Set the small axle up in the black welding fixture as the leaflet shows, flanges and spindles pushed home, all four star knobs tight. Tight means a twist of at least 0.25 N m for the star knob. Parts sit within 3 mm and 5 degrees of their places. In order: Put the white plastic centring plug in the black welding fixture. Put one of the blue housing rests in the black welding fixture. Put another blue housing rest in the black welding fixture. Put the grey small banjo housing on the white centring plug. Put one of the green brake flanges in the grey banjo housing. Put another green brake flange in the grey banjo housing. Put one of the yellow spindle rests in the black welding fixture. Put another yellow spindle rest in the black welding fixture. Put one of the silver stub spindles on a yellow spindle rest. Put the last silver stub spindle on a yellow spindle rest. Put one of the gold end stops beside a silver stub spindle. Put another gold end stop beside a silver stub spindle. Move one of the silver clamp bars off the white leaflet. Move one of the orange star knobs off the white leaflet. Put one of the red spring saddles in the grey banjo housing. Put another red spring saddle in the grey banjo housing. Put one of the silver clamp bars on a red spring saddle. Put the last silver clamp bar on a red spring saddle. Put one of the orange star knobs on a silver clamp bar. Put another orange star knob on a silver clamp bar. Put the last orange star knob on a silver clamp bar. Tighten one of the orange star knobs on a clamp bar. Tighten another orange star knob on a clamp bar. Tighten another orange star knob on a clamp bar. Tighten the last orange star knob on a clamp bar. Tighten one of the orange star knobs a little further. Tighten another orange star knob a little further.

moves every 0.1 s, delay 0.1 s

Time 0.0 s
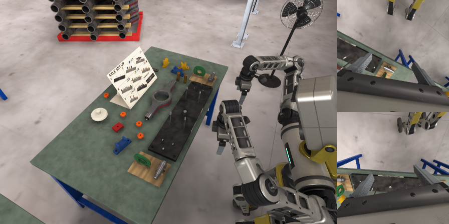C547 R602697460500600500486500401110e670658480 L559691379500600500485500401110e572653311

hold
B502500496
B509500487
B518500474
R499501501 B526499460
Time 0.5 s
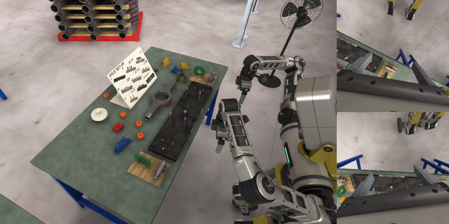C547 R603696462500600500483500401110e670658480 L558691382500600500483500402110e570653312

L499501501 B533498449
L500500502 B539498440
R500500501 B544498433
B547497429
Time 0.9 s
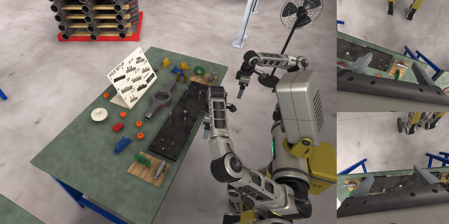C547 R606697473500600500467500406110e675659480 L548691402500600500467500406110e551653329

B548496427
B547496426
B546497429
B542498434
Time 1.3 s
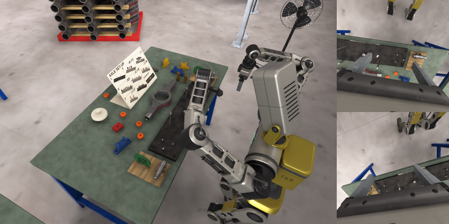C547 R613697487500600500447500415110e682659479 L540691432500600500446500416110e527653359

B537498442
B532498451
B525499463
L500500499 B516500475
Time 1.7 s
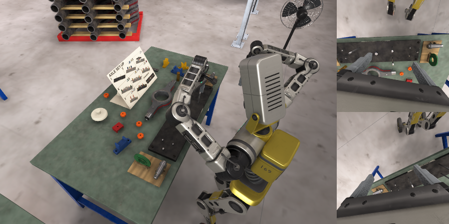C547 R620697497500600500433500426110e687659476 L539691454500600500433500426110e512653387

B507500488
R500499499 L500499498 B503500493
B503500488
B507500476
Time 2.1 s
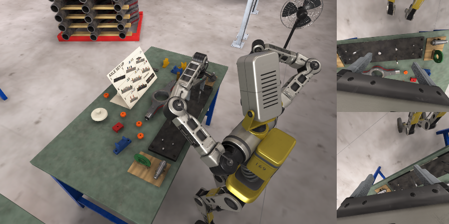C547 R622696498500600500430500429110e688658475 L540691459500600500430500429110e509653395

R500501500 B511500464
R501501500 L501500501 B515499453
B517499444
L501500501 B519499437
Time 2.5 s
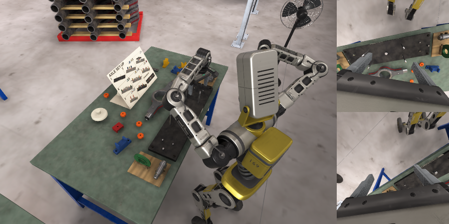C547 R632697499500600500422500438110e694659470 L546691470500600500422500438110e508653408

B521499431
B522499427
R501500500 B522498425
B523498424
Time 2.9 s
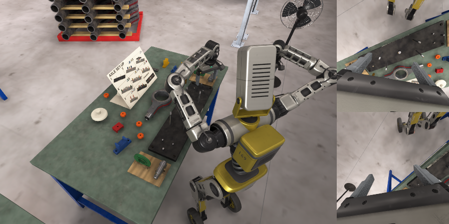C547 R651697498500600500410500456110e705659456 L560691488500600500410500456110e510653435

B523498425
B521499428
B519499433
B518499440
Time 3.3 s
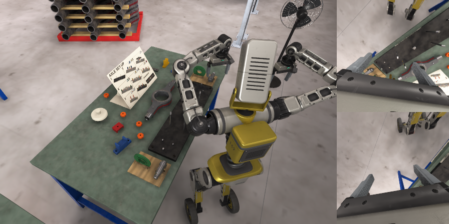C547 R670697493500600500403500477110e713659440 L579691504500600500403500477110e518653463

R500500500 B516499448
R499500501 B513499457
B509500468
B506500479
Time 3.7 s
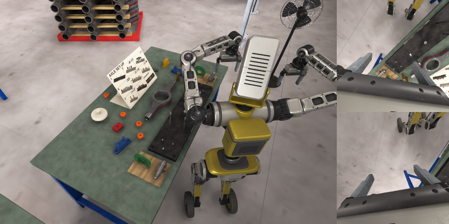C547 R681697487500600500400500492110e716659427 L593691511500600500400500492110e528653482

R499500500 L499500499 B503500490
R499500501 L499500500
L499500500
hold
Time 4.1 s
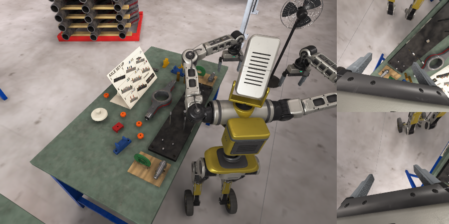C547 R683697486500600500400500495110e716658424 L596691512500600500400500495110e531653486

hold
hold
L489503499501494501460
L477507497501488501460
L464510496502481501468
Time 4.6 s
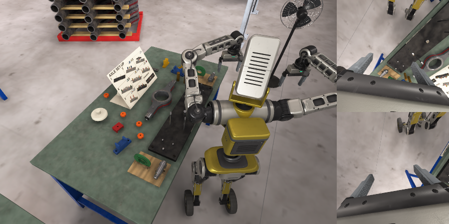C547 R683697486500600500400500495110e716658424 L594692512499600500400499491090e529653486

L454513496503476502500
L450514495503474502500
L450514494503473502500e457501482
L450514495503473502500
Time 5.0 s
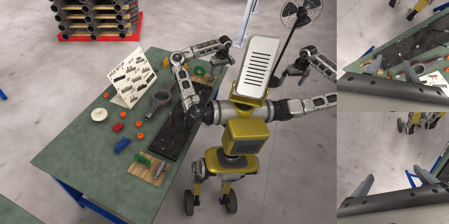C547 R683697486500600500400500495110e716658424 L575697510497600504409498459058e511655482

L449514495503473502500
L449515495504473501500
L449515495505473501500
L450514494505473501500e465510471
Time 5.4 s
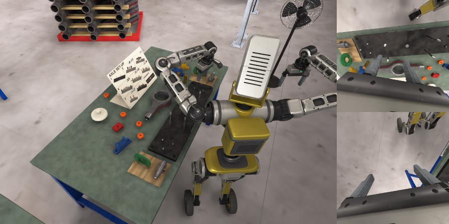C547 R683697486500600500400500495110e716658424 L553704508492599507434500425058e493658472

L450514494505473501500
L450514495505474501500
L449514495505474500500
L449514495506474500500
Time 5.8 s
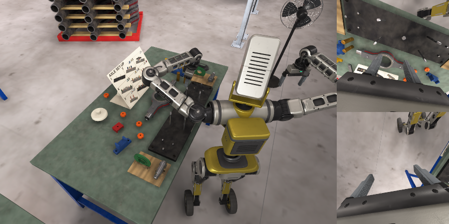C547 R683697486500600500400500495110e716658424 L530710505487599511469507405058e478664459

L449514495506473500500
L450514495507473499500
L450515495507474499500
L450515494507474499500
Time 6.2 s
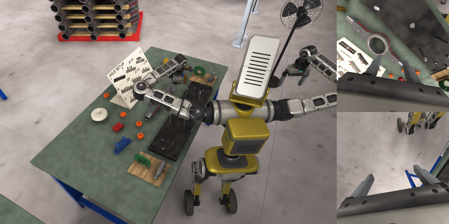C547 R683697486500600500400500495110e716658424 L508716503484598515510517402058e467674443

L449514495507474499500
L449514495508474499500
L450514495508474499500
L450514495509475498500
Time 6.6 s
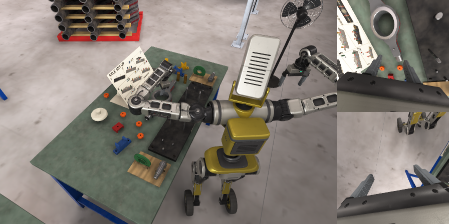C547 R683697486500600500400500495110e716658424 L485723500479596518548526416058e463685428

L450514495509475498500
L449514495509475498500e502515478
L450514495509475497500e502514480
L450513495510475497500e502512483
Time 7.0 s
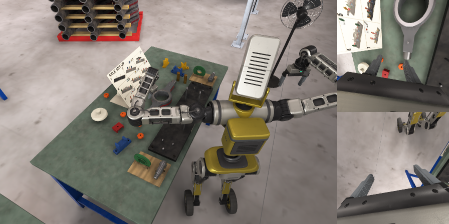C547 R683697486500600500400500495110e716658424 L463729497475594522577533445058e463692416

L449514495510475497500e502509487
L449514495510475496500e502507491
L450514495511475496500e502506492
L450514495511475496500e501503496
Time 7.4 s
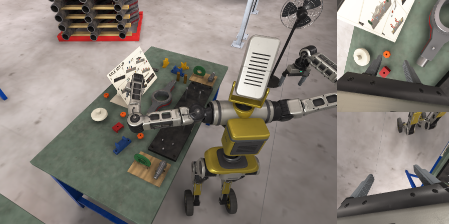C547 R683696486500600500400500495110e716658424 L440736495471592525593534484058e464696410

L450514495511475496500e500502501
L450514495511476496500
L450513495512476496500
L450514496512476495500
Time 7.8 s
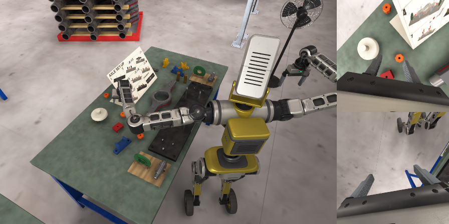C547 R683697486500600500400500495110e716658424 L415743492466590529592525530058e464696411

L450514497512477495500
L450513496512477495500
L453513496512477495500
L461509497511482496500
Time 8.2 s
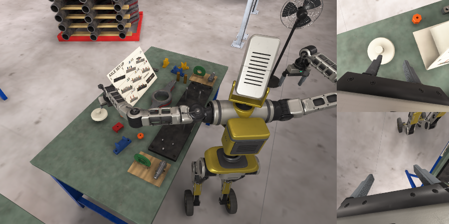C547 R683697486500600500400500495110e716658424 L396749489463588531579512560058e463692418

L472505499508487498500
Re500500500 L485502501504493499500e502502519
hold
L500501501
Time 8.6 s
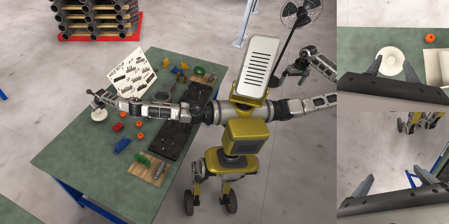C547 R683697486500600500400500495110e716658424 L383751488460585534565500576058e463689430

hold
L500501501
L500506500
L500512499
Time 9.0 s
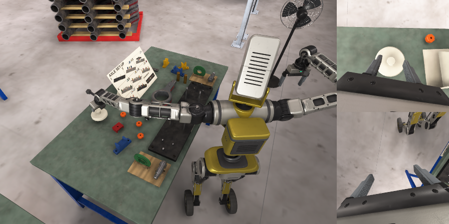C547 R683697486500600500400500495110e716658424 L383752488460585534565500576058e463690431

L500517499
L500519500501501501500
L500516500
L500511500500500500500
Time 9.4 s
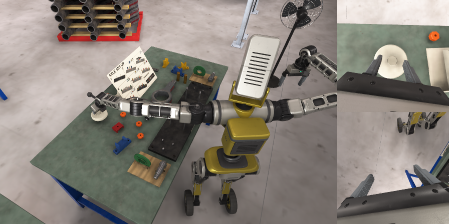C547 R683697486500600500400500495110e716658424 L383759488460585534565500576058e464692432

L500506500
hold
hold
L500500500500500500460
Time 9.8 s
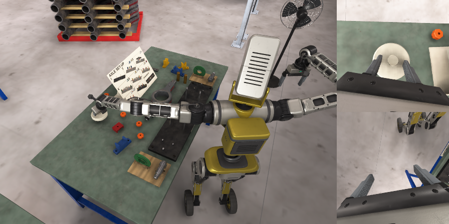C547 R683697486500600500400500495110e716658424 L383762488460585534565500576058e464693434

L500500500500500500460
L500500500500500500460
L500500500500500500490
L500500500500500500490
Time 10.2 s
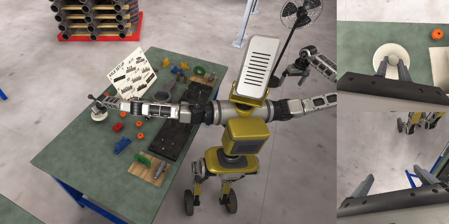C547 R683697486500600500400500495110e716658424 L383762488460585534565500576027e464693434

L500500500500500500490
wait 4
L500491500
L501480500499501500500
L504465500495508499500
L510456500491516499500
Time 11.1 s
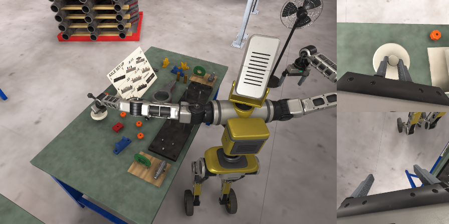C547 R683697486500600500400500495110e716658424 L383758488460585534566501575027e464691432

L521457500490520499500
L532464501490521499500
L542475502490522498500
L549486502491522498500
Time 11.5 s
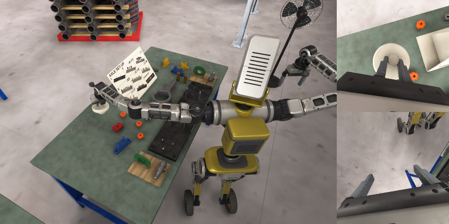C547 R683697486500600500400500495110e716658424 L392741488471591530584509554027e463688425

L553494502492522498500
L554498502492523497500
L555500502493524496500
L555500502493524496500
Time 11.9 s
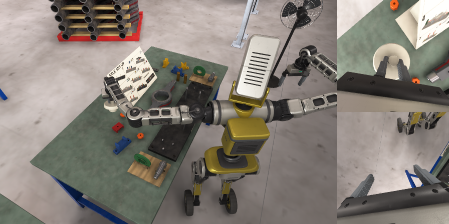C547 R683696486500600500400500495110e716658424 L414737489483595525597511522027e463692415

L554499501494523496500
L555499502495523495500e501504496
L555499502496524495500e501506497
L555499502496524495500
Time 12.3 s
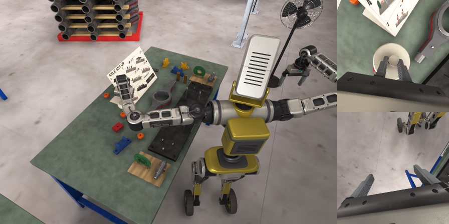C547 R683697486500600500400500495110e716658424 L437737490497598520599506487027e463693412

L555499501497524495500
L555499501498524494500
L555499501499524493500
L555498502499524493500
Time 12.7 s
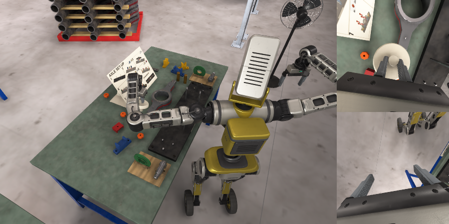C547 R683697486500600500400500495110e716658424 L460737491510598515588498453027e463694412

L555498502500524493500
L555498502501524493500
L555498501502523493500
L555498501503523492500
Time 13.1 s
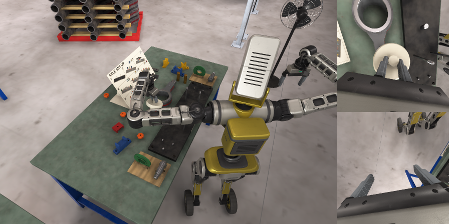C547 R683697486500600500400500495110e716658424 L484737492524597509565491425027e463692415

L554498501503523492500
L554498501504522492500
L554499501505522491500
L554501501505522491500
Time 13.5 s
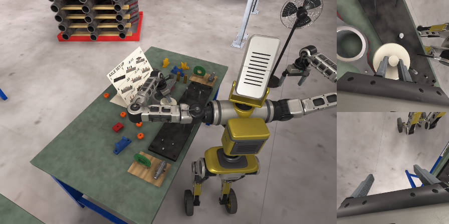C547 R683697486500600500400500495110e716658424 L507736493536593504535490407027e463689423

L551507501506522491500e504490525
L546514501507520491500e504492524
L530519501505515492500e503495517
L514520499503510495500e501501509
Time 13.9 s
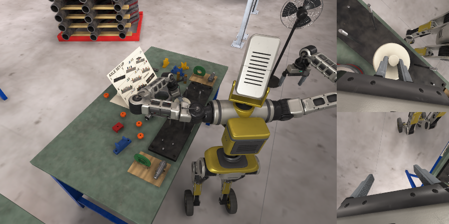C547 R683697486500600500400500495110e716658424 L529740493548588499503497400027e464685434

L504512500502504497500
hold
hold
hold
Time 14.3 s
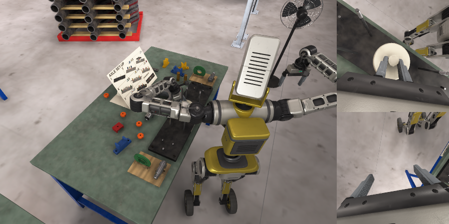C547 R683697486500600500400500495110e716658424 L533746493552585497494500400027e464686436

L500500500
L501502501
L501504502
L500505502
L499505501500501499500
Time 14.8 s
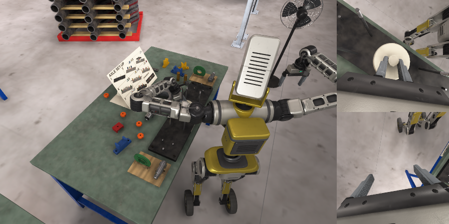C547 R683697486500600500400500495110e716658424 L533747494552585497494500400027e464686437

L500505500
L500505500500500500500
L500504500
hold
